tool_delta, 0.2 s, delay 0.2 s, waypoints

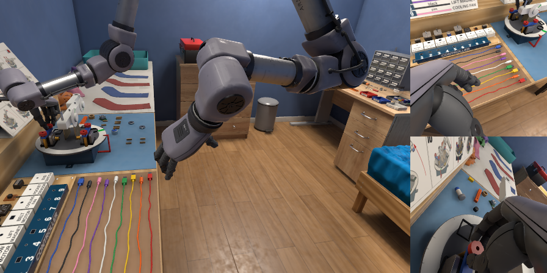R -568 428 859, 9 99 6, -9 -5 100, 17, tips 15 31 124, 22 63 124, 5 64 126, -12 43 56, -28 40 51. L -21 300 497, 22 81 55, 94 -32 9, 96, tips 15 12 123, 26 -105 124, 5 -106 125, -16 -106 122, -40 -102 103. Base. Camera 568, 2 46 89, 100 -5 0

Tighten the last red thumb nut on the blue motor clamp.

R500501499499498528503t500498500i500502500m500502500r500500500l500499501 L499500500500500499500 B500500500
